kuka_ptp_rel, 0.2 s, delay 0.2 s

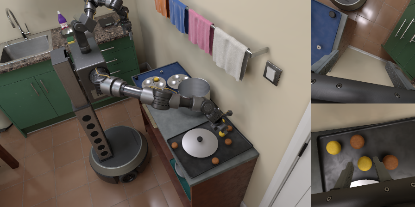R joints 92 53 -125 43 -39 27 -89, 643 -656 58, 41 4 -91, 10 -100 0, 46. L joints 146 50 -128 122 -80 33 163, 412 372 308, 0 0 -100, -16 99 0, 110. Torso joints 667. Base. Camera 46 -1363 1184, 20 69 -69, 91 -39 -12

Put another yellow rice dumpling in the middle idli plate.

R: PTP_REL {A1 -1.15, A2 -0.51, A3 0.10, A4 -1.11, A5 0.82, A6 0.48, A7 0.18}
L: PTP_REL {A1 -0.04, A2 -0.02, A3 -0.02, A4 -0.06, A5 0.01, A6 -0.02, A7 -0.04}
